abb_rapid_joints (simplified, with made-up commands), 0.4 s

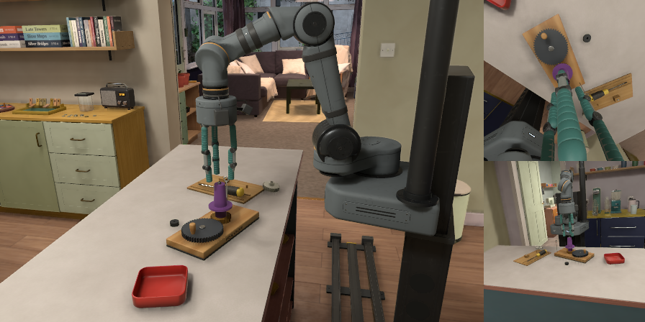R joints -59 35 7 108 -21 76 -98, 413 255 160, 0 1 -100, 99 17 0, 50. Torso joints 704. Base. Camera -56 1077 520, 42 -85 -33, -90 -43 -2
MoveAbsJ [-58.9,35.2,7.2,107.9,-21.1,76.5,-97.9], v10, fine, tool0;
g_MoveTo 50.3;
Set_torso [704.1];
Set_base [0.0,0.0,0.0];

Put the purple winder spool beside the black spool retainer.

MoveAbsJ [-59.2,35.6,8.0,109.4,-20.1,73.6,-97.0], v20, fine, tool0;
Set_base [0.0,0.2,0.0];
